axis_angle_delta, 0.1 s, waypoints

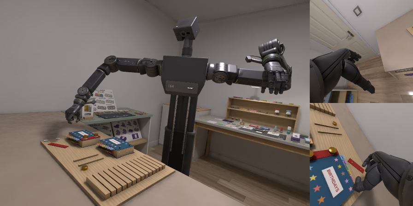R 342 -576 120, 1 0 -100, 100 7 1, 21, tips 14 16 90, 14 62 92, 5 37 62, -8 33 55, -18 33 50. L 396 359 419, 0 0 -100, -100 0 0, 81, tips 13 10 103, 18 -89 104, 3 -90 105, -11 -90 102, -24 -88 86. Base. Camera 1102 124 400, -96 -27 -12, -28 95 10

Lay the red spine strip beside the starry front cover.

right position: 4.1 -0.5 -1.4; rotation: 0.29 0.34 0.90 0.6; thumb: 0.0 0.0 0.0; index: 0.0 0.0 0.0; middle: 0.0 0.0 0.0; ring: 0.0 0.0 0.0; little: 0.0 0.0 0.0
left position: 0.0 0.1 0.0; rotation: -0.32 -0.94 0.10 0.1
base: 0.0 0.1 0.0
